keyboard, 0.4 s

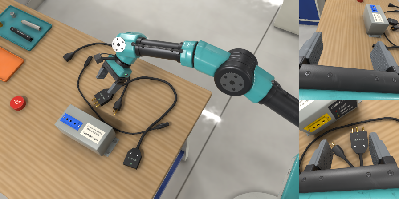R -241 984 573, -62 64 -45, -59 0 81, 72. L -132 907 77, -81 19 55, 57 7 82, 94. Camera 1107, -7 89 45, 100 8 0

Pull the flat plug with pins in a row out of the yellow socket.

R> d16 r15
